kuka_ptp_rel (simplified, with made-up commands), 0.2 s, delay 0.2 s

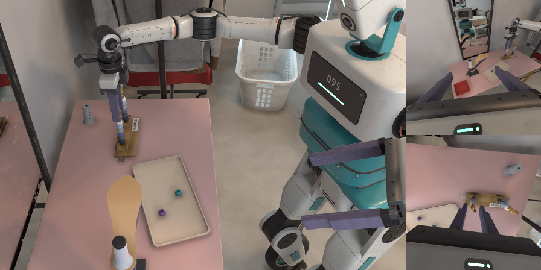R joints 87 42 -78 51 -98 96 34, 591 -412 933, 0 0 -100, -44 -90 0, 36. L joints 32 70 23 122 -74 86 5, 416 288 1227, 66 -57 -48, -63 -77 5, 128. Torso joints 348. Base. Camera 793 652 1774, -32 -68 -66, -91 41 1

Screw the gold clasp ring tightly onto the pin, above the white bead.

R: PTP_REL {A1 0.18, A2 0.10, A3 -0.49, A4 0.27, A5 0.24, A6 -0.21, A7 -23.30}
